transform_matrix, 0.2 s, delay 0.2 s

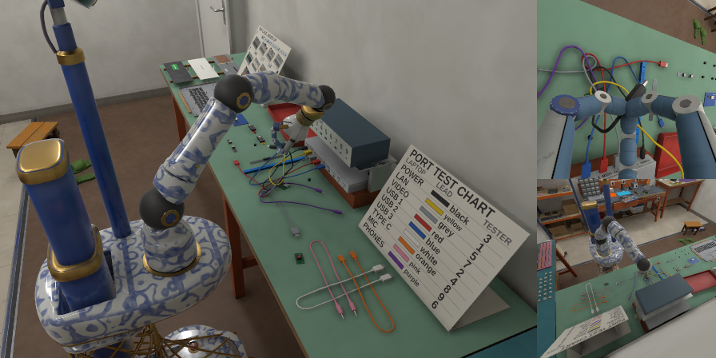R 478 254 972, -41 42 -81, 37 89 27, 0, tips 0 -8 133, 6 3 131, -7 7 134. Base. Camera 26 -916 1722, 27 77 -57, 94 -35 -3
matrix: -0.833 0.367 -0.415 0.478 0.186 0.890 0.415 0.254 0.522 0.269 -0.810 0.972; gripper: 0.000; thumb: 0.000 -0.008 0.133; index: 0.006 0.003 0.131; middle: -0.007 0.007 0.134
base: 0.000 0.000 0.000

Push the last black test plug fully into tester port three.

matrix: -0.652 0.737 -0.178 0.492 0.542 0.617 0.570 0.271 0.530 0.275 -0.802 0.980; gripper: 0.016; thumb: 0.000 0.012 0.117; index: -0.014 -0.009 0.109; middle: 0.017 -0.011 0.106
